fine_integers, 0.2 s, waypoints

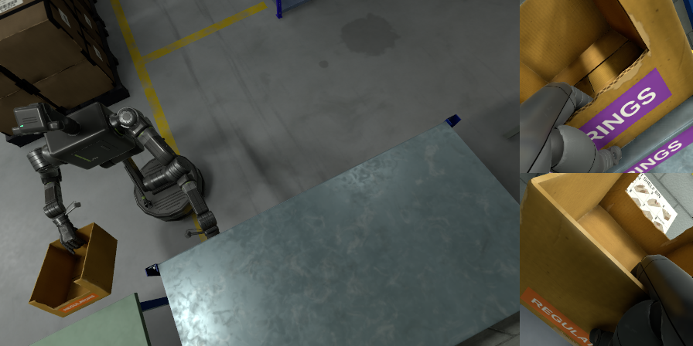R 399 -313 814, 49 -1 -87, 87 11 48, 0, tips 14 26 123, 20 41 122, 5 39 120, -12 47 121, -28 87 110. L 773 316 820, 19 -6 -98, -98 9 -20, 5, tips 15 -36 124, 23 -56 124, 4 -55 123, -11 -54 119, -28 -76 109. Base. Camera 971 598 2123, -35 5 -94, 43 90 -12
39907,-31333,81408,18203,20191,4554,0,1359,2551,12313,1996,4105,12214,492,3900,11991,-1220,4731,12139,-2832,8747,10979,77320,31621,81976,-20319,22434,-2679,484,1518,-3563,12419,2339,-5632,12439,379,-5462,12338,-1150,-5372,11863,-2777,-7628,10945,0,0,0

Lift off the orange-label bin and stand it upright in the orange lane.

39888,-30215,81408,17473,20909,4368,0,1172,4930,11499,1907,3179,11715,656,2719,11008,-1222,4728,12141,-2778,8849,10976,77500,31535,82176,-20227,22334,-2822,946,1520,-3223,12367,2335,-6182,12490,379,-6020,12393,-1150,-5971,11912,-2777,-8175,10945,-24,-39,2
